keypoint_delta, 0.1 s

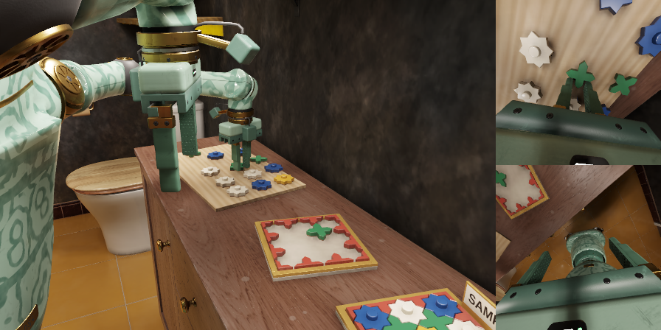R -86 169 457, 0 100 0, -4 0 -100, 110. L -27 385 1008, -1 100 0, 75 1 66, 22. Base. Camera 1169, -1 36 93, 100 3 0

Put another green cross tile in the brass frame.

R500500500 L500503499 B500500500
